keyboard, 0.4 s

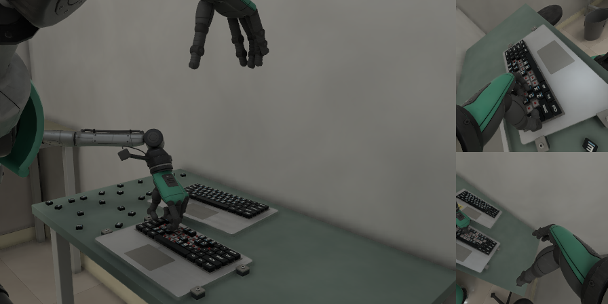R -9 46 744, 0 100 0, 72 0 69, 96, tips 15 -12 123, 21 106 124, 4 106 125, -13 107 122, -28 104 102. L -157 481 1028, -18 98 -1, -70 -13 70, 29, tips 16 -17 107, 16 -77 107, 6 -44 74, -10 -40 66, -21 -39 59. Base. Camera 500, 1 26 96, 100 -2 0

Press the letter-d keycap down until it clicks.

L> a1 f15 w1 index -1 0 1
